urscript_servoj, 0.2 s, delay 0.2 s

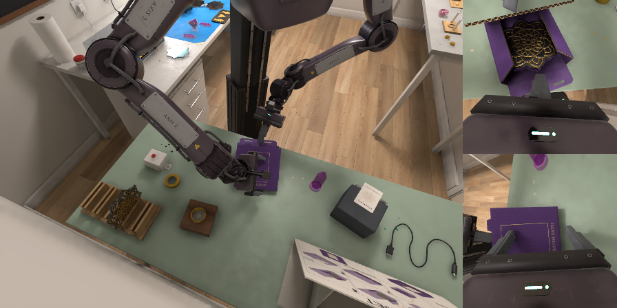R joints 22 61 -69 91 -41 11 -127, 321 -198 66, -4 62 -78, 74 -51 -44, 108. L joints 22 22 -118 93 31 -36 -146, 167 -98 36, 34 -57 -75, -86 -51 0, 0. Torso joints 926. Base. Camera 619 -464 757, -51 26 -82, 47 88 -1
servoj([0.3914, 1.0606, -1.1986, 1.5846, -0.7158, 0.1879, -2.2160]) # right
rq_move(4) # right
servoj([0.3829, 0.3874, -2.0591, 1.6210, 0.5457, -0.6234, -2.5450]) # left
rq_move(255) # left
set_torso([0.926])
set_base([0.000, 0.000, 0.0000])

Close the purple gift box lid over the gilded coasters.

servoj([0.4183, 1.0234, -1.2053, 1.5057, -0.7697, 0.2509, -2.2212]) # right
rq_move(5) # right
servoj([0.3608, 0.3566, -2.0538, 1.5256, 0.5297, -0.5702, -2.5110]) # left
set_base([0.000, 0.000, 0.0007])
